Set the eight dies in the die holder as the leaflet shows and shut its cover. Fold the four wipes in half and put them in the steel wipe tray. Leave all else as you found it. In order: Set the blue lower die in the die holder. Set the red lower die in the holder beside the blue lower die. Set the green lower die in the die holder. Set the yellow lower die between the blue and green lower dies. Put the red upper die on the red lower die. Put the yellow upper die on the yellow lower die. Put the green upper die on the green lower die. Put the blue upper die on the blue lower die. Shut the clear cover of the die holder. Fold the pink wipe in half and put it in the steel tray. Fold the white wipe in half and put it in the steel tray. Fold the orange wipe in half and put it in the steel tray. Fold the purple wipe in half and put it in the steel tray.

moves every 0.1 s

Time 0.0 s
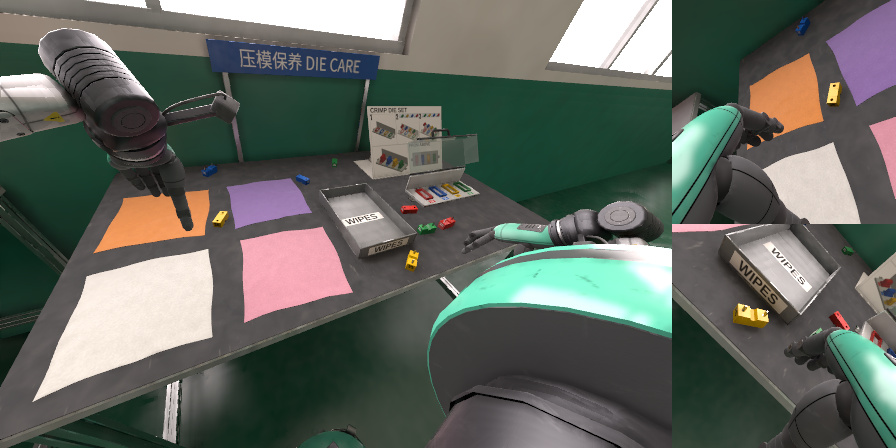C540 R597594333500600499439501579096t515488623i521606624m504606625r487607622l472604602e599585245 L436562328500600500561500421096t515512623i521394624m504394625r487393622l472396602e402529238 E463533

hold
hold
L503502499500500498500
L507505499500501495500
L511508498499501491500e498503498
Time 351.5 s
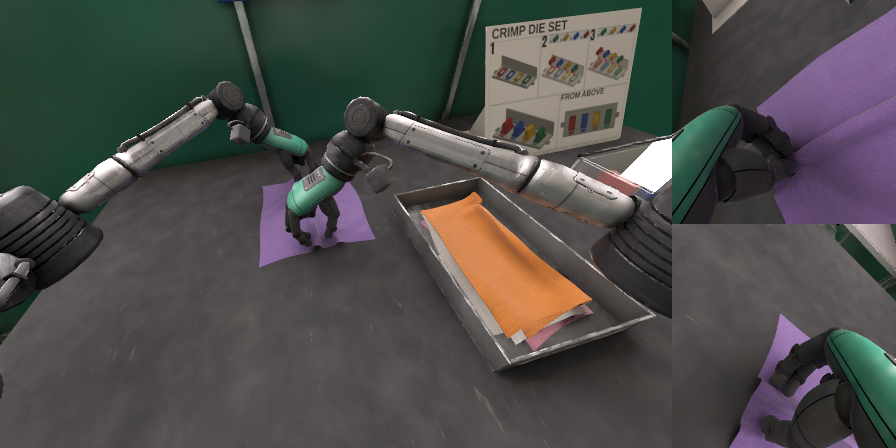C546 R483582319500600500403500476025t514522624i524563625m506562625r490540566l478540559e570541276 L469580366500600500405500469000t516446622i524431625m506435625r489457556l478458551e406544290 E512528

Ri500495500m500495500
Ri500495500m500495500
Ri499494500m500495500
Ri499493499m500495500
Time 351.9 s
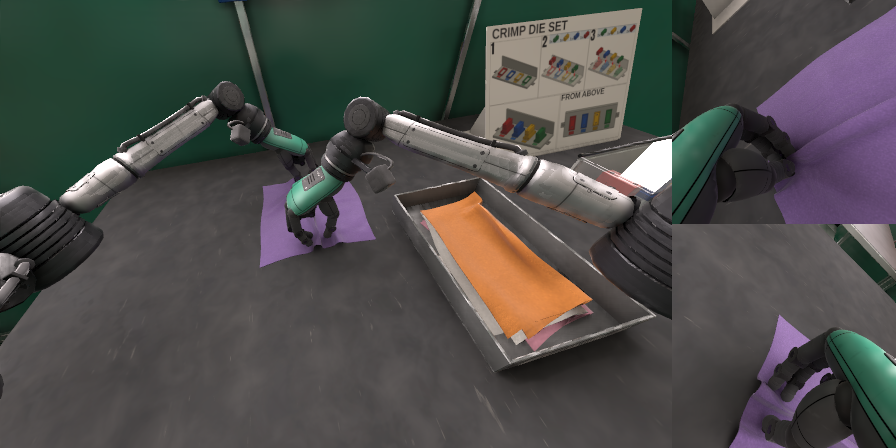C546 R483582319499600500403499476020t515523624i524560626m506556625r490540566l478540559e570541276 L469580366500600500405500469000t516446622i524431625m506435625r489457556l478458551e406544290 E512528

Ri499493499m500495500
Ri500492499m500495500
Rm500495500
Ri500493499m500495500
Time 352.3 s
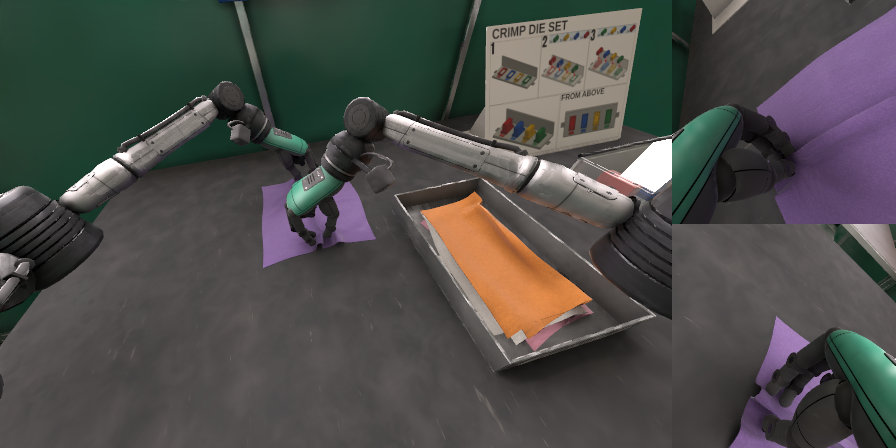C546 R483582319499600500403499476014t515523624i524553626m506550626r490540566l478540559e570542276 L469580366500600500405500469000t516446622i524431625m506435625r489457556l478458551e406544290 E512528

Ri499493499m500496500
Rt500502500i499496499m500499499
Rt501513498i498494497m500496497r500500499l501500499
Rt502523495i497492497m499491495r500500497l500500497
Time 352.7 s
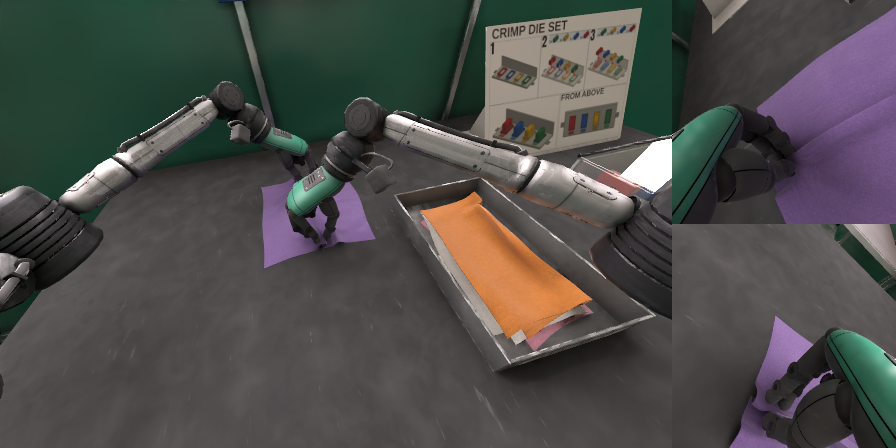C546 R483582319499600500403500476002t515528623i522544623m506546624r490540566l479540559e570542276 L469580366500600500405500469000t516446622i524431625m506435625r489457556l478458551e406544290 E512528

Rt503528492i497492496m498488494l501500497
Rt503524492i497492496r500500497
Ri497490495r500500497l501501498
Rt503522492i499488494l500500498
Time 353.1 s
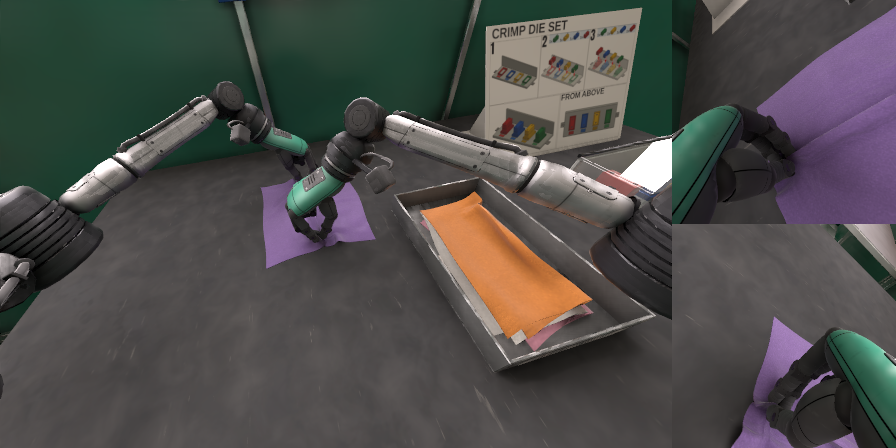C546 R483582319499600500403500476000t515533623i522546624m506544624r490540562l479540555e570542276 L469580366500600500405500469000t516446622i524431625m506435625r489457556l478458551e406544290 E512528

Rt503523492r500500497l500500498
Rt502523492i496491496r500500497l500500498
Rl500501498
Ri496490495r500501497l500501498
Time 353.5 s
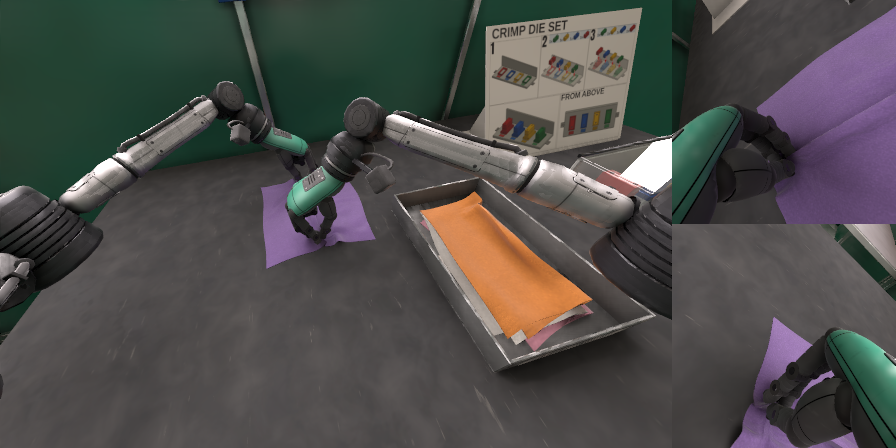C546 R483582319499600500403500476000t515534624i524544624m507544624r490540559l478541553e570541276 L469580366500600500405500469000t516446622i524431625m506435625r489457556l478458551e406544290 E512528

Rt503523491i495492496l500501498
R500499500i496491495 L500501500
R500497500t503523491i498488494r500501499l500501499 L500498500
R500493500 L500495500
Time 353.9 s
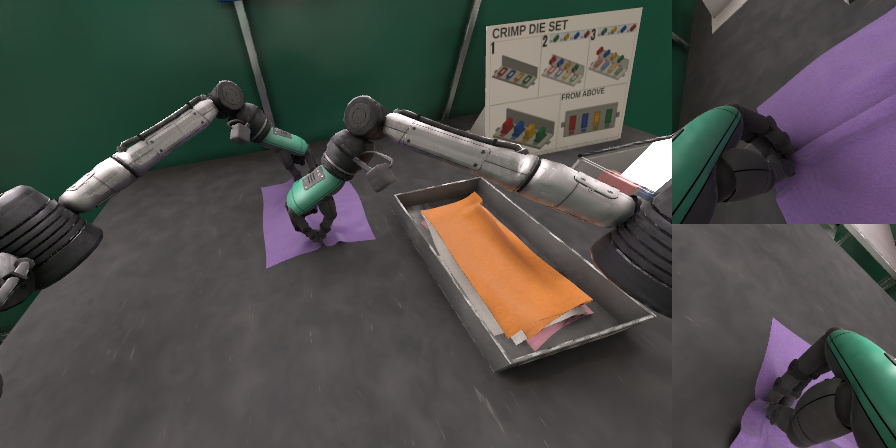C547 R483581319499600500403500476000t515534623i522546624m507544624r490541557l478542551e570541276 L469580366499600500405499469000t516446622i524431625m506435625r489457556l478458551e406544289 E512528

R500490500r500502499 L500492500
R500489500i496490495e500491501 L500489500
R500490500i495491496 L500489500e500492501
R500490500r499501500 L501489500
